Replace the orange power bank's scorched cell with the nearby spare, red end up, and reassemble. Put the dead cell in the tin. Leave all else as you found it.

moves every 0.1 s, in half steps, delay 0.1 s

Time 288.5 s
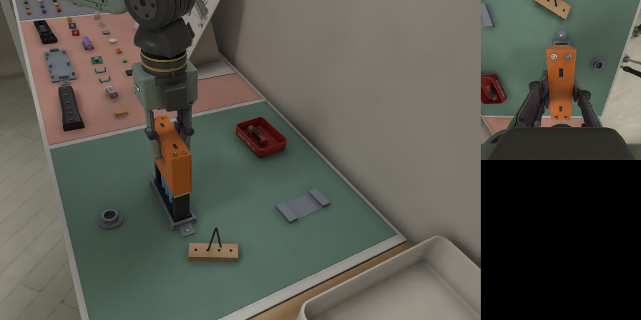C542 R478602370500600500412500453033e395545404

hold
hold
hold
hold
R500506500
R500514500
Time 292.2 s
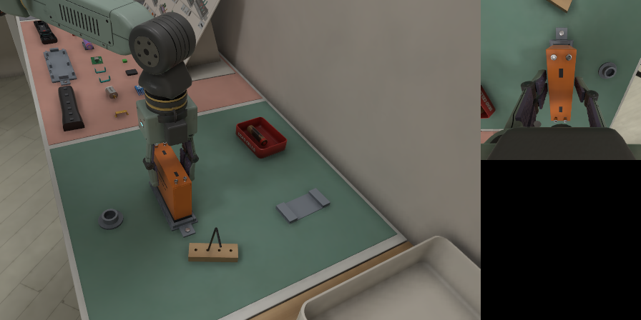C542 R478617370500600500412500453050e395553407

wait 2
R500480500
R500462500500500500484
R500446500
R501440497
R506444486503506501500
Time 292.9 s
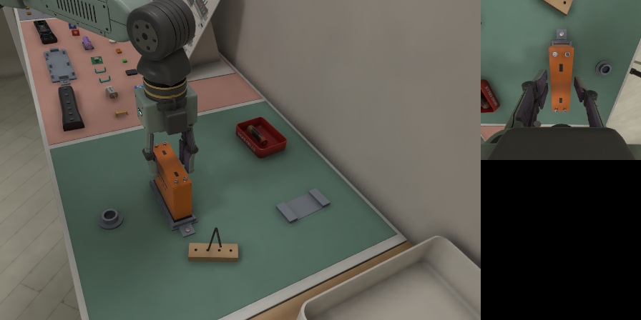C542 R478610370500600500412500453045e395549406

R517458470504510503500e534478488
R533478444506516504500e565482482
R546494420509520505500e592484474
R555508407509522505500
R557514402508522503500
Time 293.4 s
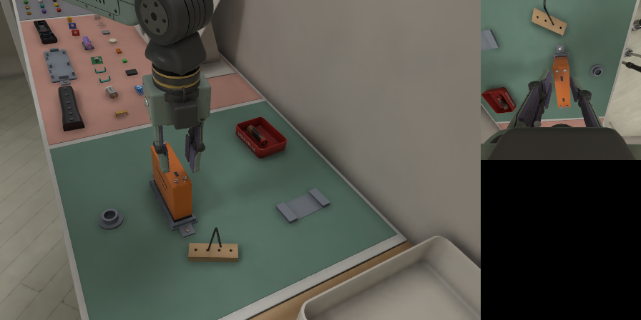C542 R484601358498600505407500463034e408543401

R550516411507518501500
R543514424506514499500
R530510448504508500500
R521504465502504499500
R509500482
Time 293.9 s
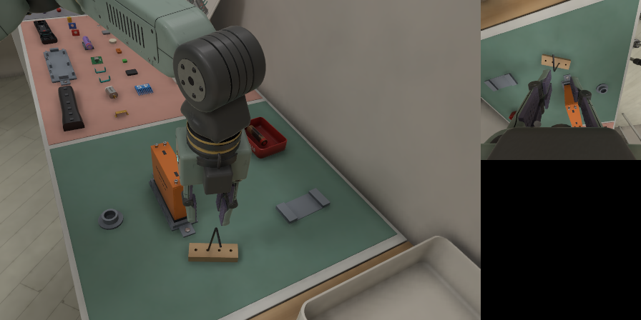C542 R497604337497599512403500477034e431541390

R502500495
hold
hold
hold
R503510501500500504483
R506522504499498507500
